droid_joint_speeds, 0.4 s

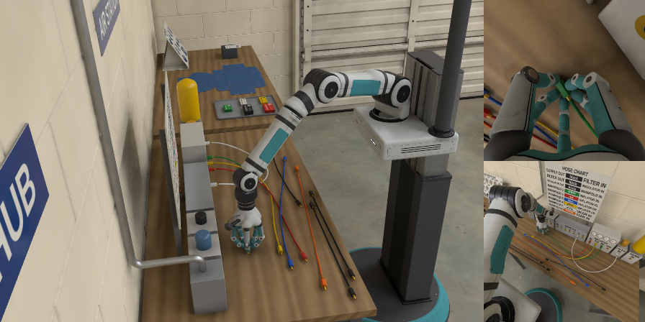R joints -25 68 66 10 42 117, 667 312 16, 2 13 -99, -16 -98 -14, 27, tips 0 -26 144, 15 -5 142, 11 15 143, -11 15 143, -15 -5 142. Torso joints 774. Base. Camera 804 1659 1118, -9 -87 -49, -99 13 -5

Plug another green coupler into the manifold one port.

[0.18, -0.15, 0.37, 0.98, -0.32, -1.00, 0.93, 0.000, 0.003, 0.000, -0.003, 0.002, 0.001, -0.002, -0.002, 0.000, 0.002, -0.002, 0.000, 0.003, 0.000, 0.001, 0.000, 0.000, 0.000, 0.000]
